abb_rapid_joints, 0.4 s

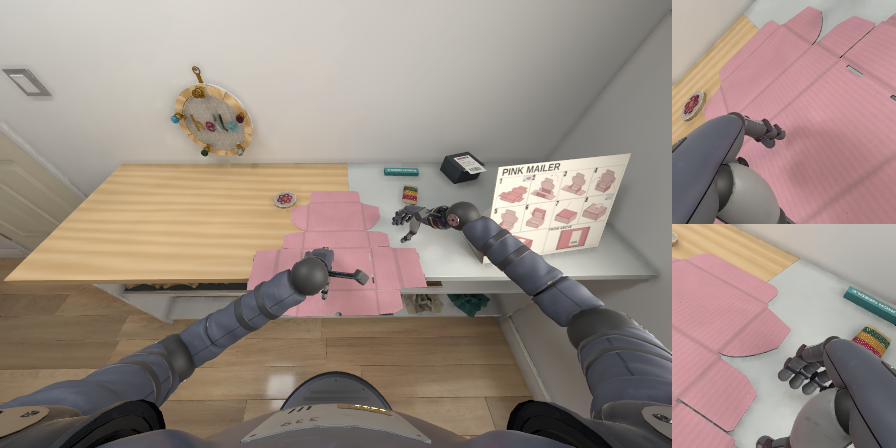R joints 34 44 -43 89 60 -47 22, 593 -213 43, -4 35 -94, 98 18 3, 57, tips 15 11 124, 21 83 125, 4 83 125, -13 83 122, -28 85 109. L joints 22 19 -57 118 0 -92 55, 429 27 40, -1 0 -100, -100 8 1, 96, tips 15 12 123, 24 -106 124, 6 -106 125, -10 -40 66, -21 -39 60. Torso joints 725. Base. Head 0 50. Camera 127 0 632, 64 0 -77, 0 -100 0
T_ROB_R: MoveAbsJ [34.1,44.4,-43.2,88.7,59.6,-47.3,22.2], vmax, fine, tool0;
T_ROB_R: g_MoveTo 57.3;
T_ROB_R: Set_thumb [15.0,10.7,124.3];
T_ROB_R: Set_index [21.0,82.9,125.1];
T_ROB_R: Set_middle [4.0,83.0,125.2];
T_ROB_R: Set_ring [-12.5,83.5,121.7];
T_ROB_R: Set_little [-27.6,85.4,109.1];
T_ROB_L: MoveAbsJ [22.4,18.9,-56.6,118.2,0.1,-92.5,54.9], vmax, fine, tool0;
T_ROB_L: g_MoveTo 96.0;
T_ROB_L: Set_thumb [15.1,12.3,123.0];
T_ROB_L: Set_index [24.1,-106.1,124.1];
T_ROB_L: Set_middle [6.3,-105.9,125.4];
T_ROB_L: Set_ring [-10.0,-40.2,65.7];
T_ROB_L: Set_little [-21.2,-39.0,60.2];
Set_torso [724.6];
Set_base [0.0,0.0,0.0];
Set_head [0.1,50.0];

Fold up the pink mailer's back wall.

T_ROB_R: MoveAbsJ [32.7,41.1,-38.2,80.1,70.2,-41.0,21.2], vmax, fine, tool0;
T_ROB_R: g_MoveTo 56.8;
T_ROB_R: Set_thumb [15.2,10.4,124.0];
T_ROB_R: Set_index [20.9,83.1,125.1];
T_ROB_R: Set_middle [4.1,82.7,125.3];
T_ROB_R: Set_ring [-12.5,83.3,121.7];
T_ROB_R: Set_little [-27.8,86.2,109.0];
T_ROB_L: MoveAbsJ [22.1,9.7,-60.7,112.5,-8.2,-96.4,59.7], vmax, fine, tool0;
T_ROB_L: Set_thumb [15.0,12.0,123.1];
T_ROB_L: Set_index [23.6,-105.6,124.3];
T_ROB_L: Set_middle [6.3,-106.1,125.3];
T_ROB_L: Set_ring [-10.0,-40.1,66.5];
T_ROB_L: Set_little [-20.9,-38.8,60.2];
Set_head [0.2,50.0];
